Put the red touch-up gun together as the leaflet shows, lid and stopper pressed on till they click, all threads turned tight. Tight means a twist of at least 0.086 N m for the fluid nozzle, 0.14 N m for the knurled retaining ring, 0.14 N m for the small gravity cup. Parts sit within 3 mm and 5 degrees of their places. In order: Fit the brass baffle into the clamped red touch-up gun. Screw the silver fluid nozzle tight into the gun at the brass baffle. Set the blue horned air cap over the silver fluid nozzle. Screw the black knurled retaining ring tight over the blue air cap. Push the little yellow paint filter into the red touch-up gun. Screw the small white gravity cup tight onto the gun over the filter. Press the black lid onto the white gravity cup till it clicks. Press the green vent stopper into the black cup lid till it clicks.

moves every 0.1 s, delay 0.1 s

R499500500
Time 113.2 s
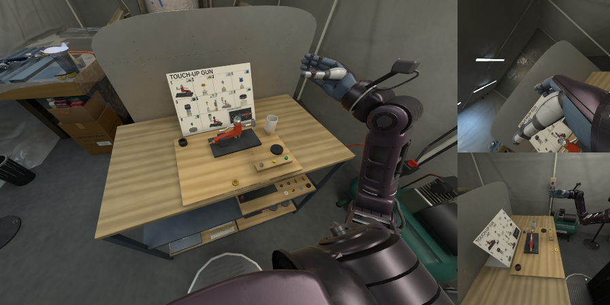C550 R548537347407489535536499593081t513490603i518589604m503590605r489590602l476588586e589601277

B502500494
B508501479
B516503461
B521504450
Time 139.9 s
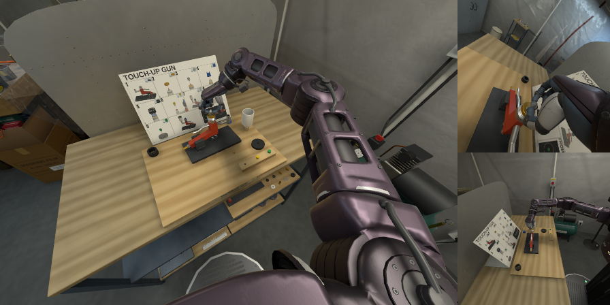C551 R484586368487599491402486485005t516526591i516549592m505538553r491536547l482535543e549547323

hold
R498500498
hold
hold
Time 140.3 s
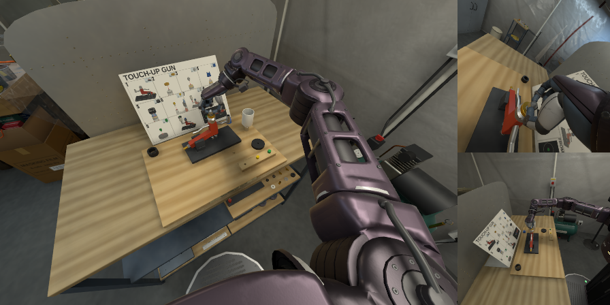C551 R484587368487599491402486485005t516526591i516549591m505538553r491536547l482535543e548547323

R500500498
hold
hold
hold
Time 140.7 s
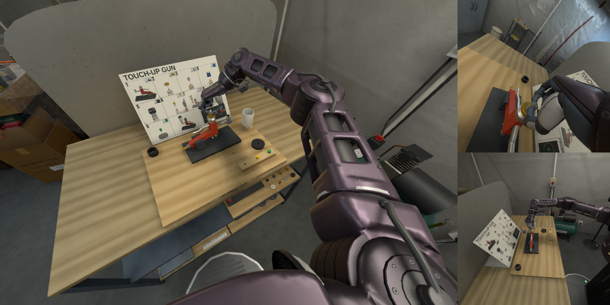C551 R484587368487599491402486485005t516526591i516549591m505538553r491536547l482535543e549547323

R499499499
R498499500
R498499499
R498499498
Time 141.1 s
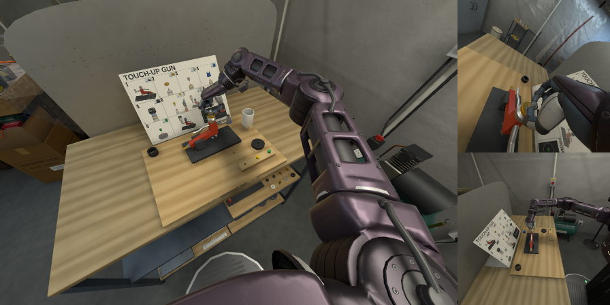C551 R484586368487599491402486485005t516526591i516549591m505538553r491536547l482535543e548547323

R499499497
R500499497
hold
R501499498t499505498i500495498
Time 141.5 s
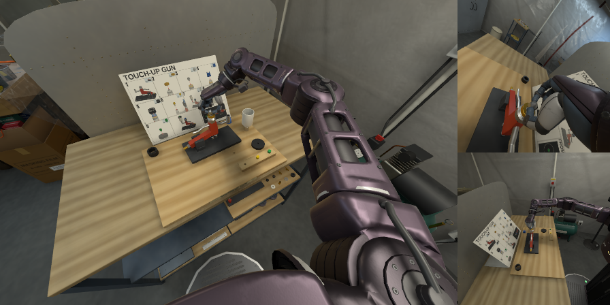C551 R484586368487599491402486485005t516526591i516549591m505538553r491536547l482535543e549547323

R501499499
R501499500
hold
R499500500
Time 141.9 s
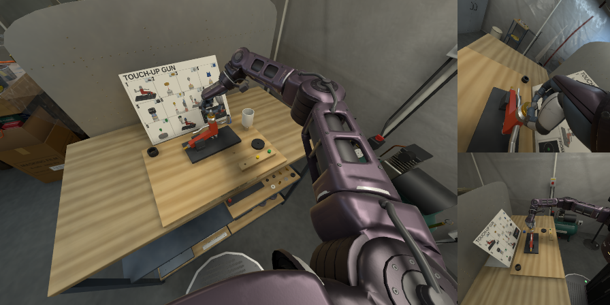C551 R484586368487599491402486485005t515526590i515550592m505538553r491536547l482535543e549547323

R498500500
R497499499
R498500498
hold
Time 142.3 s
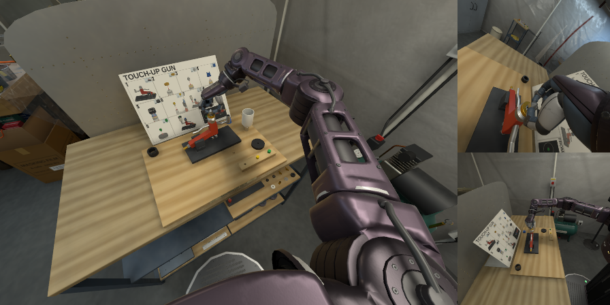C551 R484586368487599491402486485005t515526590i515549592m505538553r491536547l482535543e548548323

hold
R499498498
R499495498
hold
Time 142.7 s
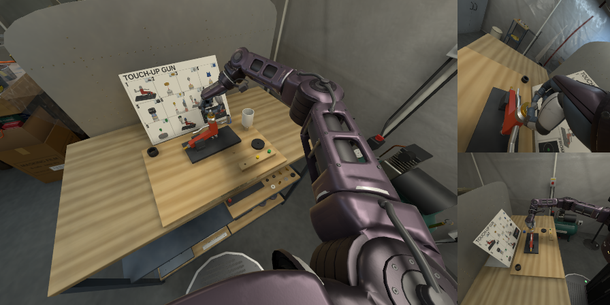C551 R484586368487599491402486485005t515526590i515549592m505538553r491536547l482535543e548547323

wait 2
R500500499
hold
R500502498
R500503498
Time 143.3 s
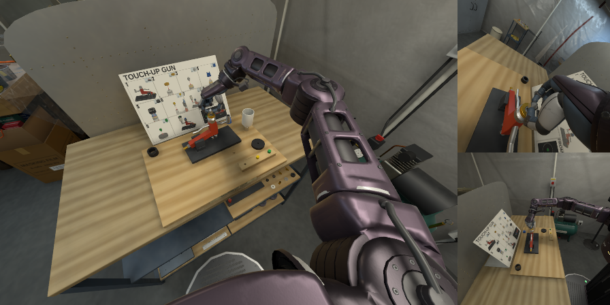C551 R484586368487599491402486485005t515526590i515549592m505538553r491536547l482535543e549547323

R500503498
hold
R499500499
hold
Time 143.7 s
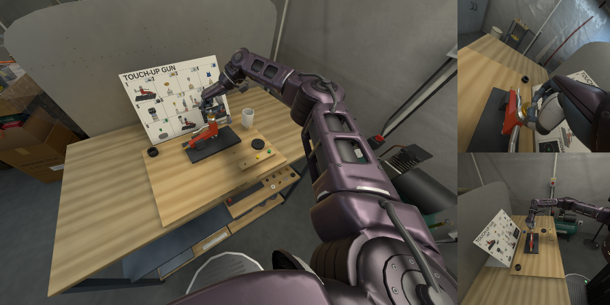C551 R484587368487599491402486485005t515526590i515549592m505538553r491536547l482535543e549548323

hold
hold
R499499499
Ri501494497
hold
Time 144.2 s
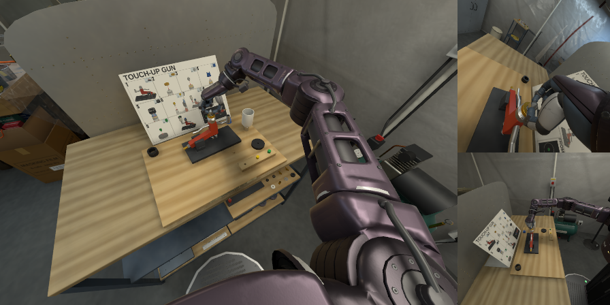C551 R484586368487599491402486485005t515526590i515549592m505538553r491536547l482535543e549548323

R499499498
hold
hold
R500499498
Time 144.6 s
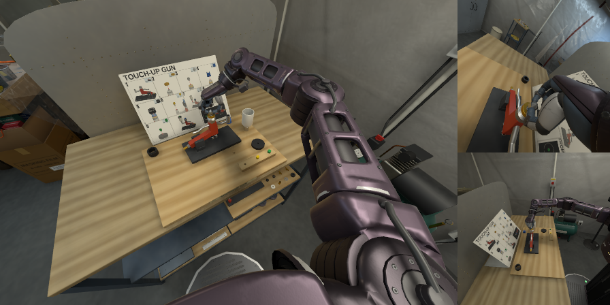C551 R484586368487599491402486485005t515526590i515549592m505538553r491536547l482535543e549548323

R501499499
hold
hold
R498500499
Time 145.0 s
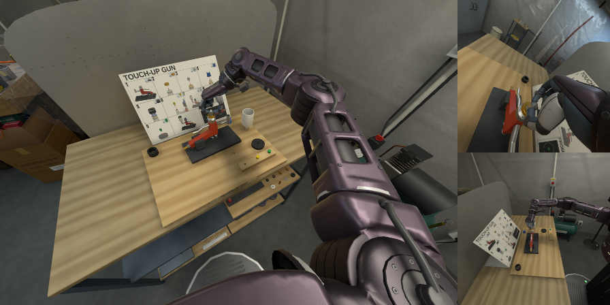C551 R484586368487599491402486485005t515526590i515549592m505538553r491536547l482535543e549548323

hold
hold
hold
R499500498
